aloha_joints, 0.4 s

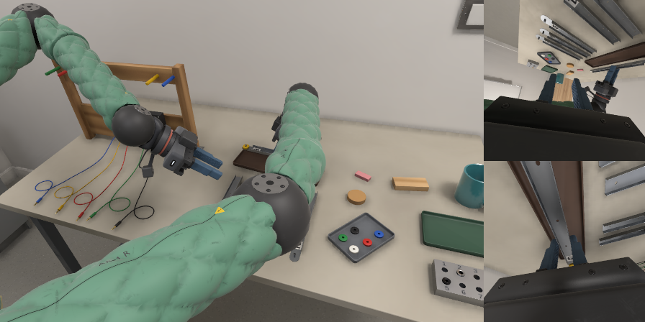R joints 83 -7 -94 44 107 -76 -76, 902 295 65, -19 29 -94, -83 -56 0, 23. L joints 107 60 -119 140 34 -52 -103, 644 164 200, 69 -34 -64, 45 89 0, 31. Torso joints 655. Camera 445 -411 679, 33 72 -61, 88 -47 -8
[1.866, 1.048, -2.068, 2.448, 0.586, -0.903, -1.802, 0.28, 1.449, -0.128, -1.649, 0.772, 1.872, -1.332, -1.328, 0.21, 0.655]

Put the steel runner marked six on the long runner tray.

[1.866, 1.048, -2.068, 2.447, 0.586, -0.903, -1.802, 0.28, 1.422, -0.133, -1.648, 0.753, 1.855, -1.320, -1.345, 0.00, 0.655]
